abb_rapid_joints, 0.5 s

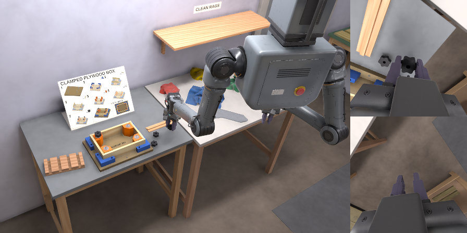R joints -32 12 -18 128 5 -94 30, 230 -180 228, 0 0 -100, -23 -97 0, 22. L joints -3 3 11 81 -15 -78 -46, 397 322 90, 1 0 -100, -75 -66 -1, 33. Torso joints 748. Base. Camera -1039 721 1420, 74 -21 -64, -21 -97 8
T_ROB_R: MoveAbsJ [-31.6,12.1,-18.1,127.8,5.1,-94.0,29.7], vmax, fine, tool0;
T_ROB_R: g_MoveTo 22.2;
T_ROB_L: MoveAbsJ [-2.8,2.6,11.5,80.8,-14.5,-77.6,-46.1], vmax, fine, tool0;
T_ROB_L: g_MoveTo 32.7;
Set_torso [748.0];
Set_base [0.0,0.0,0.0];

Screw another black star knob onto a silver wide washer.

T_ROB_R: MoveAbsJ [-31.6,12.2,-18.2,127.9,5.1,-94.0,29.8], vmax, fine, tool0;
T_ROB_L: MoveAbsJ [1.9,-0.4,20.0,80.1,8.8,-81.6,-19.8], vmax, fine, tool0;
T_ROB_L: g_MoveTo 0.0;
Set_base [0.1,0.3,0.0];
